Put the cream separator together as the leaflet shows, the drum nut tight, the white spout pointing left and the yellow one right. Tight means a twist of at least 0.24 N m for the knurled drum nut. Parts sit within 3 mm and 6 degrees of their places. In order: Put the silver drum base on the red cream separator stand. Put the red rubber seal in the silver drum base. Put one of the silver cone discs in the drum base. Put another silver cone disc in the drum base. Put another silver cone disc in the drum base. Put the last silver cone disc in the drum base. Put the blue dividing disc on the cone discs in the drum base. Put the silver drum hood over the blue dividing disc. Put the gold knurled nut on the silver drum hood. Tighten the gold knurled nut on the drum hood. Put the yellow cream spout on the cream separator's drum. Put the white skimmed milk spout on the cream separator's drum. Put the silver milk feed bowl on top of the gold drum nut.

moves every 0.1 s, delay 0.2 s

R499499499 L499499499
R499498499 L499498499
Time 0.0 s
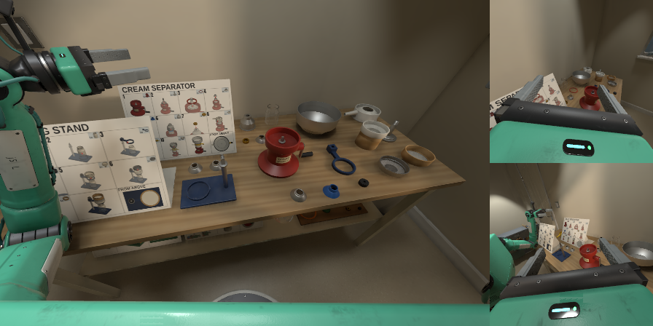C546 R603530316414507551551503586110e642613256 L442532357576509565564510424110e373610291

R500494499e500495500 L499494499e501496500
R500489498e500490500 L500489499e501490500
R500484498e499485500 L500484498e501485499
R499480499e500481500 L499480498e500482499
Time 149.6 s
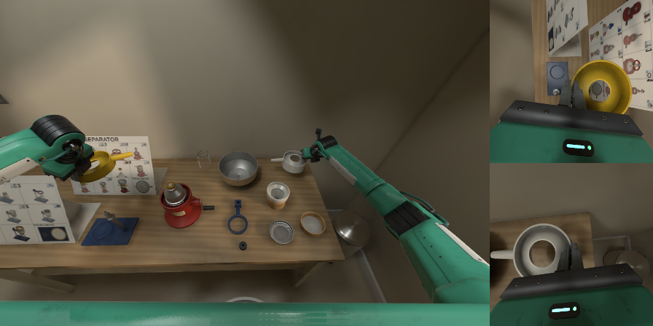C546 R581660417496584554600499509003e614611298 L360614344452588509520501598004e341568258

R467463481 L489506517
R465464480 L492503512
R464465480500499500500 L496501506
R463467480
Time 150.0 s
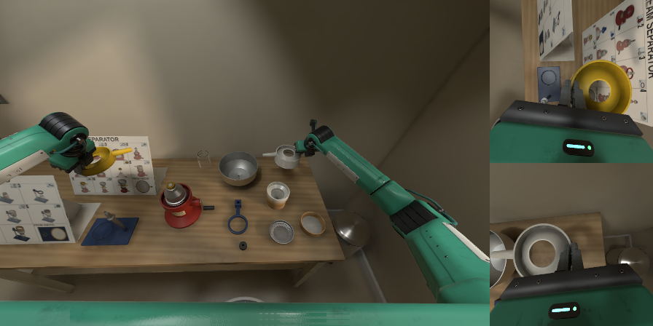C546 R566644409495584554600500510003e615609299 L354618353452588509520501598004e342570263

R462468479
R461470479e483500512
R461471479 L501498499
R460473478
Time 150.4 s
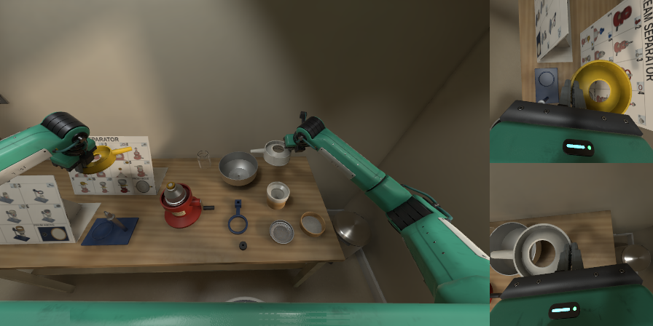C546 R550630401495584554599500510003e611608303 L353619355452587510520500598004e343570263

R459474478500499500500
R458476478
R457477478
R457480477500499501500e475491516
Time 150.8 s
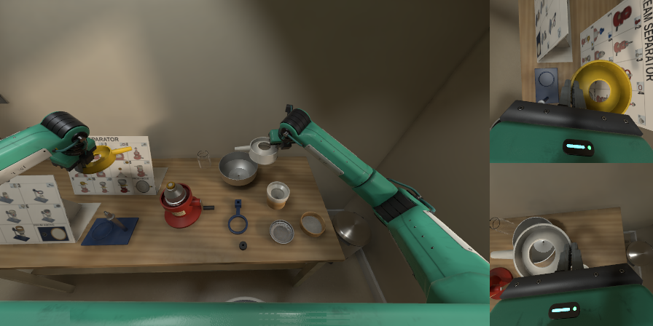C546 R532619392494584554599499511003e602607309 L353619355452587509520500598004e343570263

R456482477e478483518
R456483477e479475521
R455486477e477472521
R454488478e473474519
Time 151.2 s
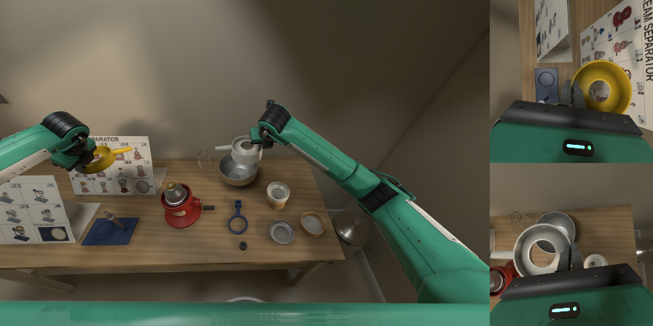C546 R513611383494584554599500512003e592600317 L353619355452587509520500598004e343570263

R453491478500499500500e470473518
R453494478e467478515
R453497478500499501500e465478513
R452500478e462486509
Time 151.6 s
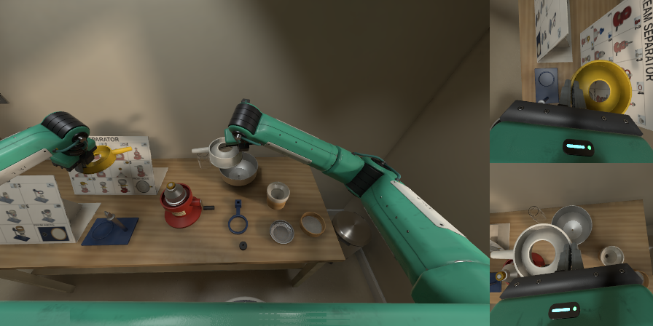C546 R492607374494584554599499513003e580589325 L353619355452587509520500598004e343570263

R453503479e458491506
R453507480500499500500e459487505
R454511481e459490502
R455515482500499501500
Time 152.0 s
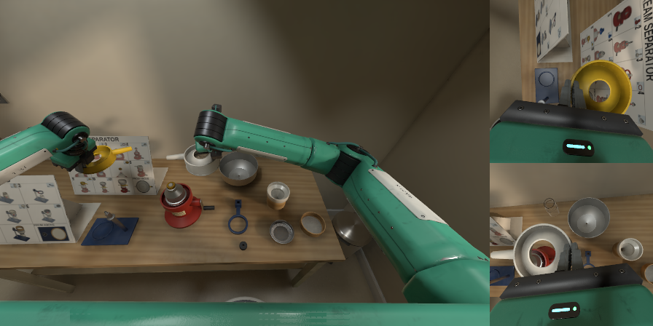C546 R471608365493584554599499513003e563583328 L353619355452587509520500598004e343570263

R458521484
R462525486
R469526489
R477527492
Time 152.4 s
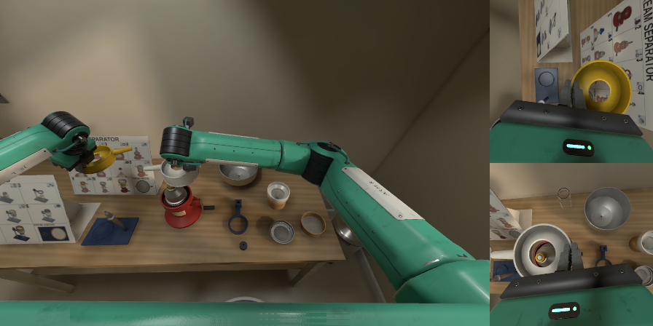C546 R452617359493584554599500514003e546585326 L354619355452587509520500598004e343570263

R489529495
R498531498
R501527499
R501519499
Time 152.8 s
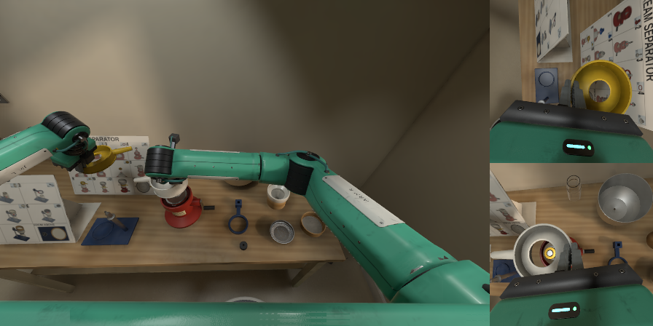C546 R444630357493584554599500514003e540591323 L354619355452587509520500598004e344570264

R501509498
R501502498
hold
hold
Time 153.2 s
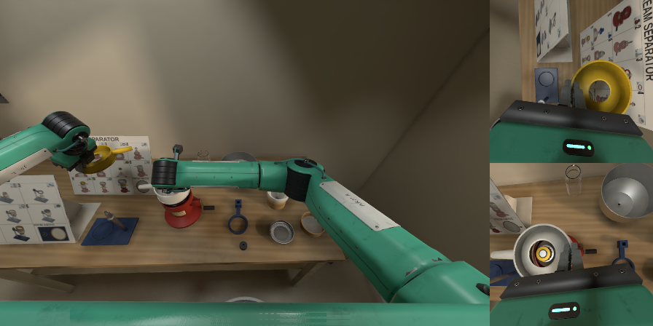C546 R443637357493584554599500514003e540593322 L354619355452587509520500598004e343570263

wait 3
R502498499
hold
hold
R501499499
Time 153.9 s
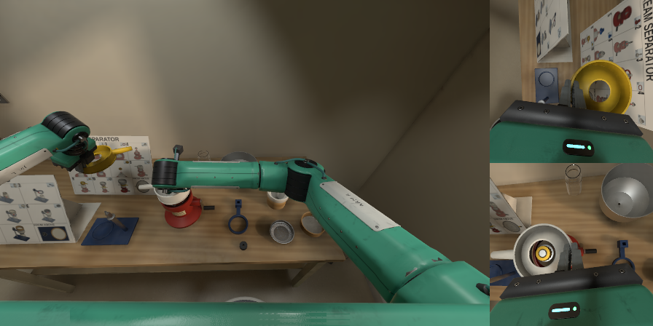C546 R444637357492584554599500514003e541593322 L354619355452587509520500598004e343570263

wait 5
R500504498501500500500
R500510498501500499500
R500513498
R501512499
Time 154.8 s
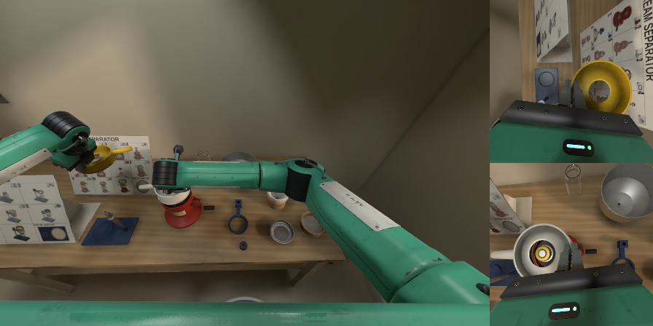C546 R443639357493584554599499514003e540594322 L354619355452587509520500598004e343570263

R501509499
R501505499
hold
hold
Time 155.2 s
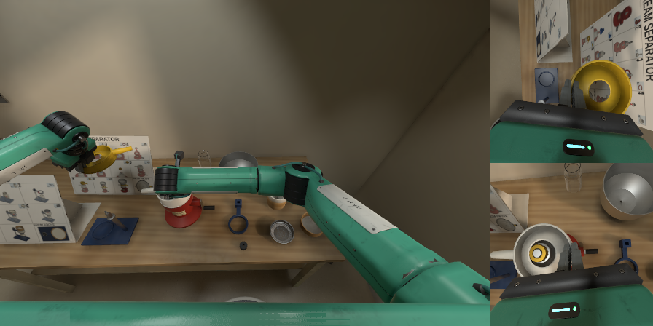C546 R443644357494584554599498514003e540596321 L354619355452587509520500598004e343570263

R501500499
R501502499500500500514
R502502499500500500509
hold
R500501499
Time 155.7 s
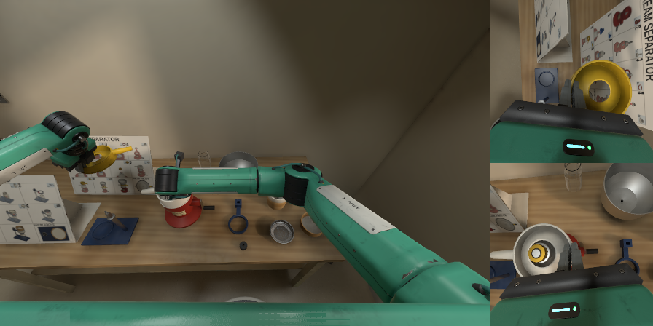C546 R443645357494584554599498514016e540596321 L354619355452587510520500598004e343570264

R500499499 L503499499500501500500
R501490499 L513499497500503500500
R502479500 L525500494500506500500
R509475504500498500500 L536500492501508500500
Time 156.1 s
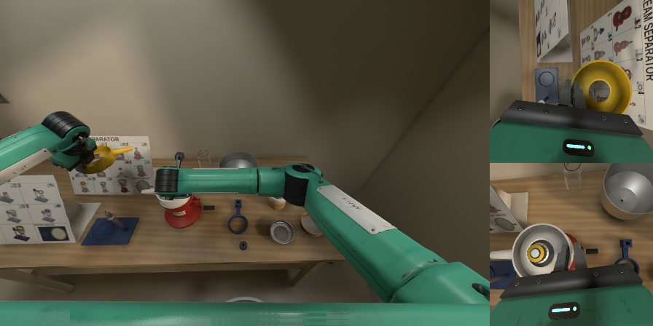C546 R443644357494584554599498514012e540596321 L354619355452587510521500598004e343570264

R518478508500496500500 L544500490500510500500
R528485513499495500500 L549499490500511500500e504503510
R534491517499495500508 L551499490500512500500e505503512
R539502520498494500500 L552499490500512500500e506507514
